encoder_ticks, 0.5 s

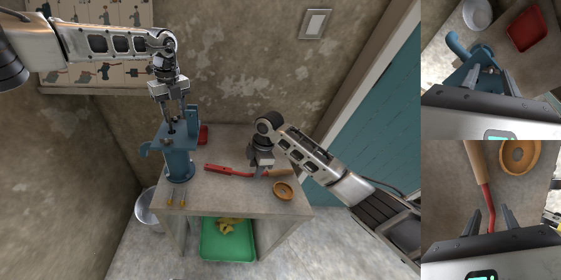R joints 48 24 -49 89 49 -106 -52, 475 -145 45, 0 -1 -100, -99 -11 0, 44. L joints 110 22 -114 67 -66 83 -102, 549 145 223, 0 0 -100, 62 -79 0, 48. Torso joints 353. Base. Head 3 41. Camera 124 4 494, 75 4 -66, 5 -100 0
2590,2322,1493,3060,2610,843,1459,44,3304,2296,751,2813,1295,2996,888,48,353,0,0,2048,2080,2518

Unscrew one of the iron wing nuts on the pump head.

2695,2387,1423,3096,2740,840,1720,44,3325,2334,752,2890,1290,2992,888,48,353,0,0,2048,2080,2516
